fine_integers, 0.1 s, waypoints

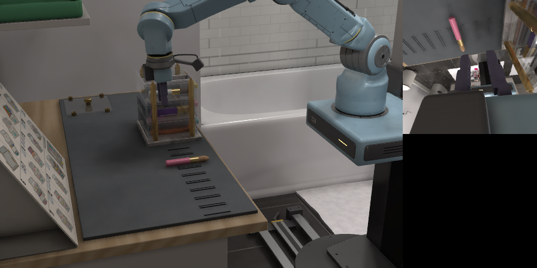R 680 99 175, -5 0 -100, 0 -100 0, 23. Base. Camera 967 1447 665, -25 -89 -39, -96 28 -1
67969,9904,17456,31387,-47,-795,2297,0,0,0

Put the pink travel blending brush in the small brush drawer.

68182,15028,9358,31407,-208,-2075,2297,4,-51,-1
